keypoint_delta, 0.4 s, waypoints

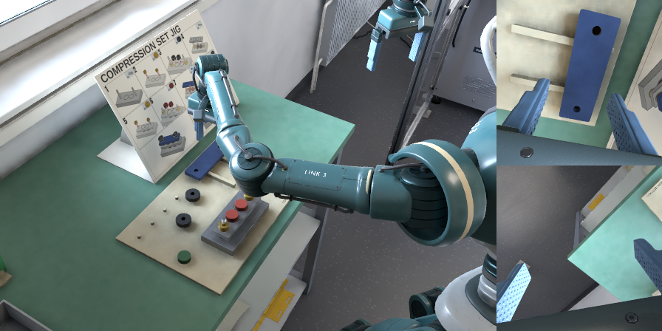R 365 607 1044, 0 100 0, -90 0 -43, 110. L -47 842 1012, 1 100 -1, -86 1 51, 62. Base. Camera 933, 4 67 74, 100 -5 0

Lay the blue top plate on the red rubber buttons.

R500500500 L498554508497499500498500502 B500500500
